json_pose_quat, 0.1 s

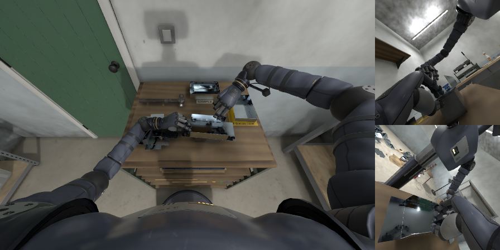R 484 -143 159, -7 39 -92, -81 52 28, 17, tips 15 32 124, 23 64 125, 6 64 125, -10 41 66, -22 40 59. L 450 -4 94, -5 -88 -47, 3 47 -88, 6, tips 15 -31 124, 24 -52 126, 7 -52 125, -10 -40 66, -21 -39 59. Base. Head 0 56. Camera 122 0 612, 56 0 -83, 0 -100 0
{"right": {"position": [0.484, -0.143, 0.159], "rotation": [0.062, -0.452, 0.868, 0.194], "gripper": 0.017, "thumb": [0.015, 0.032, 0.124], "index": [0.023, 0.064, 0.125], "middle": [0.006, 0.064, 0.125], "ring": [-0.010, 0.041, 0.066], "little": [-0.022, 0.040, 0.059]}, "left": {"position": [0.450, -0.004, 0.094], "rotation": [0.015, -0.026, -0.857, 0.514], "gripper": 0.006, "thumb": [0.015, -0.031, 0.124], "index": [0.024, -0.052, 0.126], "middle": [0.007, -0.052, 0.125], "ring": [-0.010, -0.040, 0.066], "little": [-0.021, -0.039, 0.059]}, "base": [0.000, 0.000, 0.000], "head": [0.001, 0.977]}

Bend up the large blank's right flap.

{"right": {"position": [0.471, -0.170, 0.151], "rotation": [0.052, -0.360, 0.889, 0.278], "gripper": 0.020, "thumb": [0.015, 0.029, 0.124], "index": [0.024, 0.064, 0.125], "middle": [0.006, 0.064, 0.126], "little": [-0.021, 0.039, 0.060]}, "left": {"position": [0.450, -0.003, 0.087], "rotation": [0.016, -0.025, -0.874, 0.484], "gripper": 0.000, "thumb": [0.020, -0.069, 0.106], "index": [0.019, -0.037, 0.117], "middle": [0.004, -0.038, 0.115], "ring": [-0.010, -0.040, 0.063], "little": [-0.021, -0.039, 0.057]}, "head": [0.003, 0.976]}
